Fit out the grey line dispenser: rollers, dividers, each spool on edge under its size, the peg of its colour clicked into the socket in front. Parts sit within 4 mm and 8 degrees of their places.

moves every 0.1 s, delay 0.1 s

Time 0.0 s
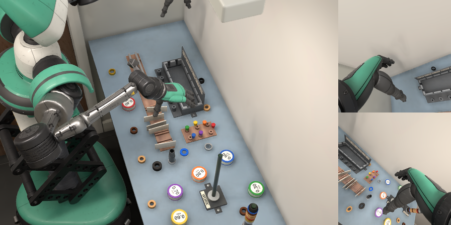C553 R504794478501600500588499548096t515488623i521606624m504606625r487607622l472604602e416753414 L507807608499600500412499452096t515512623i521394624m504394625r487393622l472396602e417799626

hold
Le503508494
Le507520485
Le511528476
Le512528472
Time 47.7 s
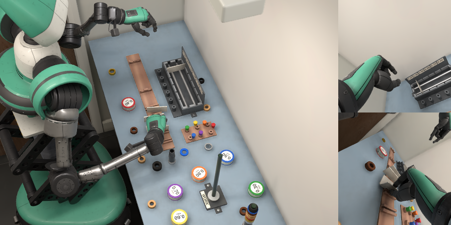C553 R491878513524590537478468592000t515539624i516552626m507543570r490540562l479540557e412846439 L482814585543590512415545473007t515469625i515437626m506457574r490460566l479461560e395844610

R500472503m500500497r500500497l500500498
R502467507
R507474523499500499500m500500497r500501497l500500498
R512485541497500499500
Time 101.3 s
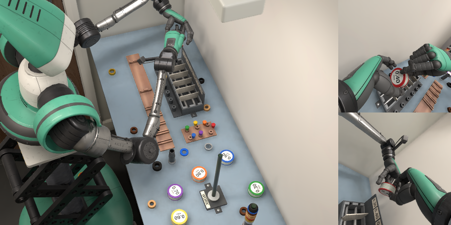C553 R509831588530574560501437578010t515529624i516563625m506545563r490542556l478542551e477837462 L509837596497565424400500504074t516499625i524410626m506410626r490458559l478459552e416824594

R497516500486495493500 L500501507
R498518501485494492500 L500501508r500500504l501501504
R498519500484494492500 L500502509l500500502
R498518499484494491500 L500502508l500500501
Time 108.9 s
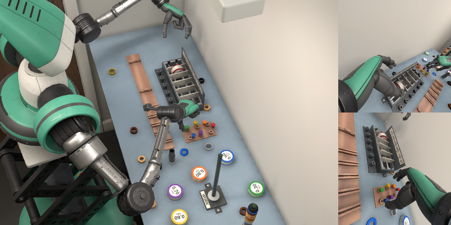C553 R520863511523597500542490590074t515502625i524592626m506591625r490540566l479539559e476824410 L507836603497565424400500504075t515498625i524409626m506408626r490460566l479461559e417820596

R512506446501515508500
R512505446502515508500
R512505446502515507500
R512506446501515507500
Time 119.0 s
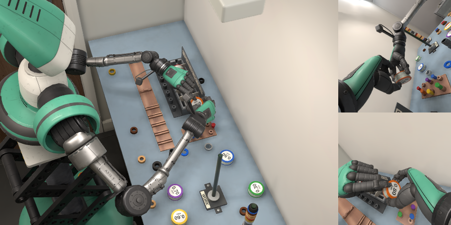C553 R528849523466565568589499545052t516512624i524578625m506578625r490543556l478542551e474825409 L522845527567569472465563569021t515479625i515428626m506457574r490460566l478461560e404846575

hold
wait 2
L500500500
Lt500494500i499506500
hold
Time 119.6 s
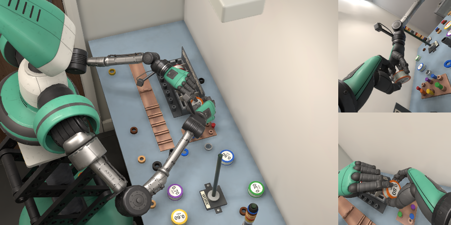C553 R528849523466565568589499545052t516512624i524578625m506578625r490543556l478542551e474825409 L523845527567569472465563569021t515479625i515428626m506457574r490460566l478461560e405846576

Lt500494500i500507500
Lt500495500i501508500
Lt500499500i501507500
Li500507500
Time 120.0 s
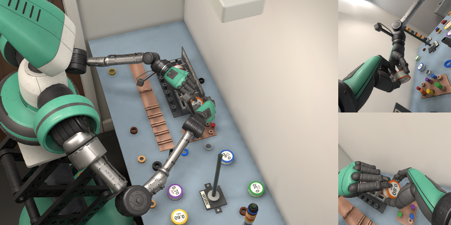C553 R528849523466565568589499545052t516512624i524578625m506578625r490543556l478542551e474825409 L523845527567569472465563569011t515473625i515437626m506457574r490460566l478461560e405846575

Lt500495498i500505498r500500499
Rt500515498m500492498 Lt501489497i501508497m500500498r500500498l501500498
Lt501485496i502511496m500500497r500500497
Lr500500497l501500497
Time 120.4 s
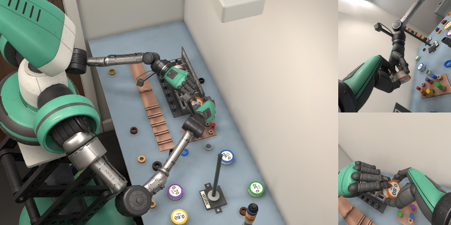C553 R528849523466565568589499545052t516511624i524578625m506578625r490543556l478542551e474825409 L523845527567569472465563569010t515472624i515438626m506457574r490460565l479461559e405846575

Li502512496m500500497r500500497l501500497
Lm500500497r500500497
Lm500500497r500500497l501500498
Lt501488497m500500497r500500497l500500498
hold
Rt500512499i499494499m500494498 Lm500500497r500499497l500500498
R500500500t500504500i500498500m500498500 L500500500
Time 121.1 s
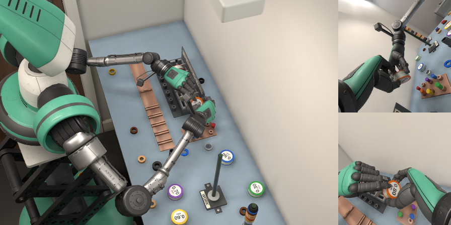C553 R528849523466565568589499545052t516511624i524578625m506578625r490543556l478542551e474825409 L523845527567569472465563569010t515472624i516438626m506456567r490460559l479461554e405846575

R500501500t500499500i500501500m500501500 L500501500m500500497l500499498
Rt500499500i500502500m500501500
Rt500498500i500502500m500502500 Lm500499497r499499499
R500499500t500498500i500502500m500503500 L499499500
R500499499t500495500i500506500m500507500r500499501l500499501 L499498500l500499499
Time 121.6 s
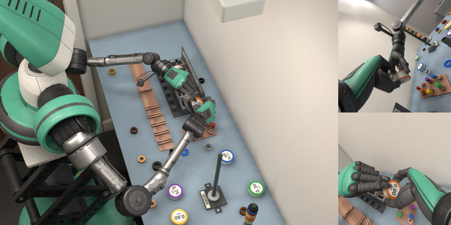C553 R528850523466565568589499545057t516509624i524580625m506580625r490543556l478542551e474825409 L523846527567569472465563569010t515472624i516438626m506456564r490459557l479460552e405846575

R504501492t499492500i500511500m500511500r500499502 L496495502501500500500r500499499
R507504483t499494500r500498506l501498505 L493493504502501501500
R506503470498500499500t499497500r500499504l501499504 L492495507504501501500
R500501461495501498500r500497504 L495499509507502502500
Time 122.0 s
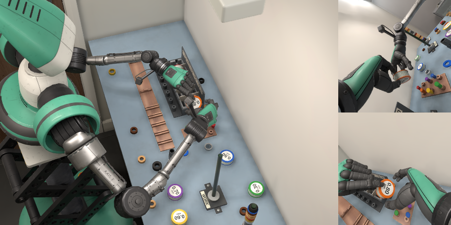C553 R530851518466565568589499545074t515502624i524591625m507591625r490541559l478540554e473824408 L521844528566570472465561571010t515472624i516438626m506455563r490458556l478459551e404846577

R492497453491502497500r500499505l501499503 L497502510510502503500
R485495450489503496500 L499504510512502504500
R482494451489503496500l501499503 L499505511512502504500
R480496455489502496500l500500502 L499505510512502503500
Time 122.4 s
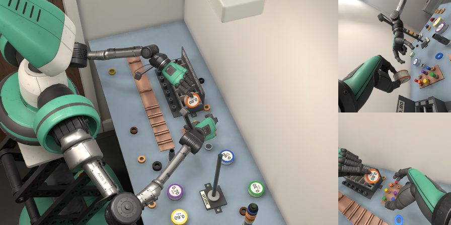C553 R526850497473576560591500541075t515502624i524591625m507591625r490540565l479539558e467802390 L520846532562577482464547581010t515472624i516438626m506455563r490458556l478459551e406842582

R480498456488502496500r500500501e493394490 L499506510512503503500
R480498453488502495500e488402504 L500506511512503504500
R481499448488503495500e479419509 L500507512513503504500
R480503447487503496500e475441509 L499507511513502504500
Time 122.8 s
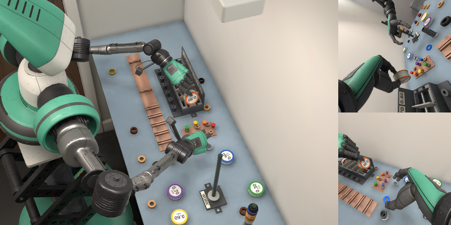C553 R520849480480585549592499539075t515502624i524591625m507591625r490540566l479539559e465770388 L519848537558581492465533588010t515472624i516438626m506455563r490458556l478459551e408839584

R480508450487503496500e469473496 L500506511513502504500
R481514452488503496500 L500505510513502504500
R482523456489503496500 L500506510512503504500
R484532461490502496500 L499507509511503503500
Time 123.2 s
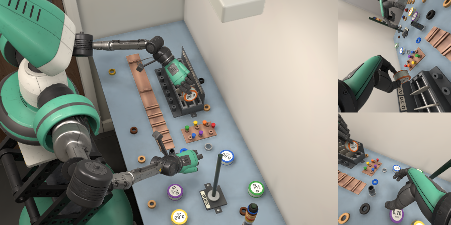C553 R513853459487593536594500534075t515502624i524591625m507591625r490540566l479539559e452755388 L519851542553584505467515593010t515472624i516438626m506455563r490458556l478459551e411835587

R487536470492501497500 L500509509510502503500
R491536478494501498500 L501510507508501502500
R494530486495501499500 L502510505506501502500
R497523493 L502509503
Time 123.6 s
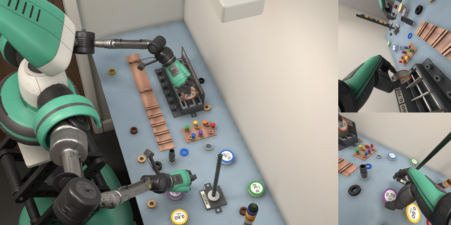C553 R508867447492596527595499532075t515502624i524591625m507591625r490540566l479539559e444766381 L519855545550585515469502595010t515472624i516438626m506455563r490458556l478459551e413832588

R498513497 L501507501
R499506499 L501504500
hold
R500500500500500499500
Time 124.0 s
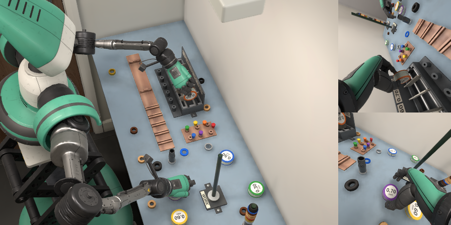C553 R508872446492597525595500532075t515502624i524591625m507591625r490540566l479539559e444772379 L520857546550585516470500595010t515472624i516438626m506455563r490458556l478459551e414832588

hold
hold
R500502500 L501504500
R500504500500501500500 L503510500500499499500
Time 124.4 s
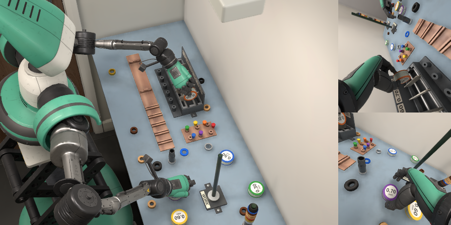C553 R508873446493597525595499532075t515502624i524591625m507591625r490540566l479539559e444772379 L520858546550585516470500595010t515472624i516438626m506455563r490458556l478459551e414832588

R500505500 L503515500
R500505499 L502515500
R500510499 L500514500
R500514500 L499513500
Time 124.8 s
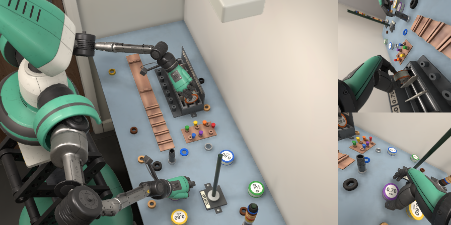C553 R508875445493597525595499531075t515502624i524591625m507591625r490540566l479539559e444774379 L521863546550585516469500595010t515472624i516438626m506455563r490458556l478459551e413834587

R500515501 L499509500
R500512500 L500505500
R499507500 L500502500
L500501500
